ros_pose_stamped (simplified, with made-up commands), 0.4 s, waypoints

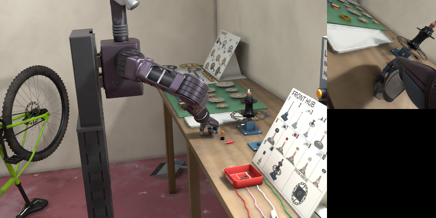R 379 -97 2, -8 19 -98, 93 38 0, 9, tips 15 23 91, 15 53 92, 5 36 59, -8 34 53, -17 33 48. Base. Camera -22 -1746 673, 12 94 -30, 99 -15 -6
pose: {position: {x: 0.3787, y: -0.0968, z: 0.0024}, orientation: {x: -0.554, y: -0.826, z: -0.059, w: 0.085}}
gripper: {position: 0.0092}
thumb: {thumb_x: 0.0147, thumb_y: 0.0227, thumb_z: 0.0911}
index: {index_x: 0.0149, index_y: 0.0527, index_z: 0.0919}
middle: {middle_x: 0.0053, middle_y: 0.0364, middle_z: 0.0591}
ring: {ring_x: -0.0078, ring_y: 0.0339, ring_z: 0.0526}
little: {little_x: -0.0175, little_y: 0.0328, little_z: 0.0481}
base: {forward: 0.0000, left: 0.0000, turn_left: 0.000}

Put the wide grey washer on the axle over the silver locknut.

pose: {position: {x: 0.3806, y: -0.0964, z: 0.0439}, orientation: {x: -0.554, y: -0.826, z: -0.059, w: 0.086}}
gripper: {position: 0.0053}
thumb: {thumb_x: 0.0147, thumb_y: 0.0248, thumb_z: 0.0898}
index: {index_x: 0.0157, index_y: 0.0490, index_z: 0.0907}
middle: {middle_x: 0.0053, middle_y: 0.0364, middle_z: 0.0568}
ring: {ring_x: -0.0084, ring_y: 0.0349, ring_z: 0.0505}
little: {little_x: -0.0175, little_y: 0.0339, little_z: 0.0460}
